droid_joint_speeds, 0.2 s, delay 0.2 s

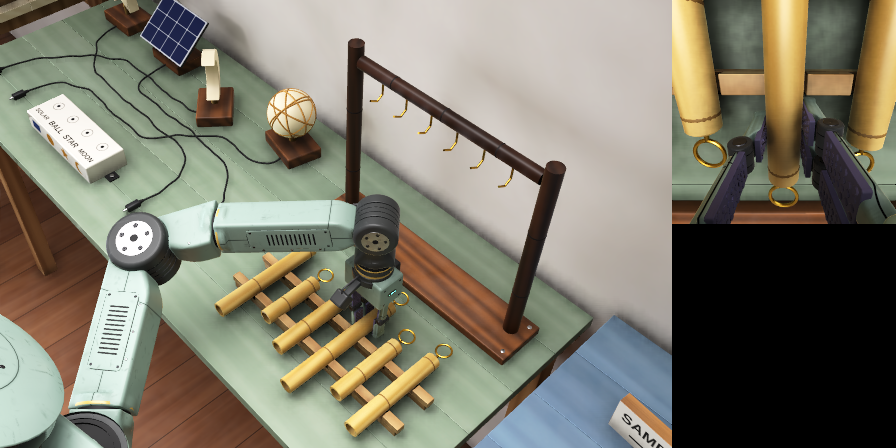R joints -35 107 81 93 73 98 132, 730 -121 28, 0 0 -100, 21 98 0, 26. Torso joints 425. Camera 35 -533 1141, 56 39 -73, 58 -82 0

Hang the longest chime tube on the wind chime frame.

[-0.16, 0.24, -0.35, 0.05, 0.01, -0.03, 0.03, 0.83, 0.000]
